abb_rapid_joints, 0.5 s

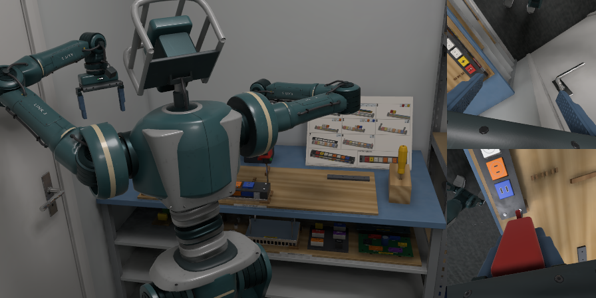R joints 69 99 -68 127 -88 91 -14, 292 -418 207, -1 -4 -100, 68 -73 2, 42. L joints 128 30 -97 96 -56 99 -114, 402 105 418, 0 0 -100, 0 100 0, 110. Torso joints 485. Base. Camera -1011 445 836, 82 -44 -38, -49 -87 -6
T_ROB_R: MoveAbsJ [68.7,99.1,-67.7,127.2,-88.1,90.8,-14.1], vmax, fine, tool0;
T_ROB_R: g_MoveTo 41.8;
T_ROB_L: MoveAbsJ [128.2,30.1,-97.4,96.0,-56.0,98.5,-113.6], vmax, fine, tool0;
T_ROB_L: g_MoveTo 110.0;
Set_torso [484.8];
Set_base [0.0,0.0,0.0];

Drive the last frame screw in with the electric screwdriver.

T_ROB_R: MoveAbsJ [68.1,99.8,-69.0,126.8,-87.5,87.4,-15.2], vmax, fine, tool0;
T_ROB_R: g_MoveTo 31.8;
T_ROB_L: MoveAbsJ [128.1,29.6,-97.5,95.4,-56.0,98.6,-113.8], vmax, fine, tool0;
Set_base [0.1,-0.2,0.0];
